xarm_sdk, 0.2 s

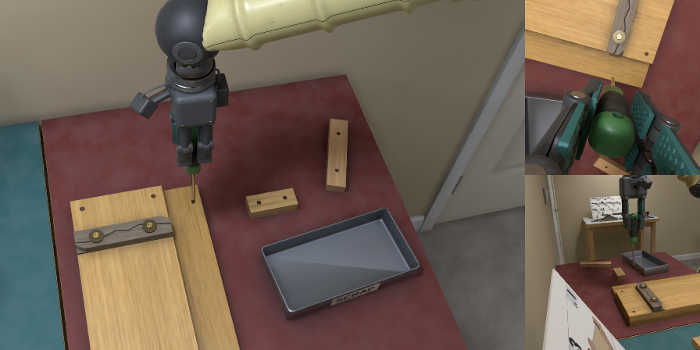R 784 -57 260, 0 0 -100, 90 -44 0, 31. Base. Camera 274 316 1099, 39 -41 -82, -64 -77 8
arm.set_servo_cartesian([784.2, -57.4, 259.8, -179.9, 0.1, 63.9])
arm.set_gripper_position(237)
base.move(0.0, 0.0, 0.0)

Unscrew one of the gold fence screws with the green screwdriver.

arm.set_servo_cartesian([799.7, -12.6, 255.5, -180.3, -0.1, 55.9])
arm.set_gripper_position(0)
